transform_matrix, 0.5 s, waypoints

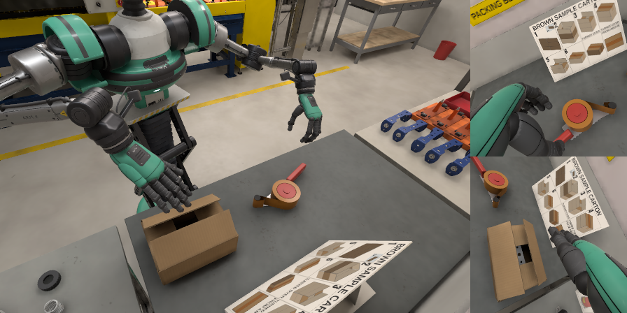R 407 -269 323, -19 -9 -98, 89 41 -21, 29, tips 55 104 74, 27 143 97, 4 153 102, -18 145 98, -39 122 86. L 511 251 256, -8 -26 -96, -97 24 2, 57, tips 15 -12 124, 21 -81 125, 4 -86 125, -12 -85 121, -28 -89 109. Base. Camera 784 -418 796, -45 55 -70, 73 68 7
right matrix: -0.420 0.888 -0.187 0.407 0.908 0.409 -0.094 -0.269 -0.007 -0.209 -0.978 0.323; gripper: 0.029; thumb: 0.055 0.104 0.074; index: 0.027 0.143 0.097; middle: 0.004 0.153 0.102; ring: -0.018 0.145 0.098; little: -0.039 0.122 0.086
left matrix: -0.230 -0.970 -0.079 0.511 -0.936 0.243 -0.255 0.251 0.267 0.015 -0.964 0.256; gripper: 0.057; thumb: 0.015 -0.012 0.124; index: 0.021 -0.081 0.125; middle: 0.004 -0.086 0.125; ring: -0.012 -0.085 0.121; little: -0.028 -0.089 0.109
base: 0.000 0.000 0.000

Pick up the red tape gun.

right matrix: -0.420 0.888 -0.186 0.407 0.908 0.409 -0.094 -0.269 -0.007 -0.208 -0.978 0.323
left matrix: -0.233 -0.970 -0.071 0.533 -0.936 0.243 -0.253 0.259 0.263 0.007 -0.965 0.125; gripper: 0.040; thumb: 0.015 -0.019 0.125; index: 0.021 -0.074 0.125; middle: 0.004 -0.074 0.125; ring: -0.012 -0.075 0.121; little: -0.027 -0.076 0.109
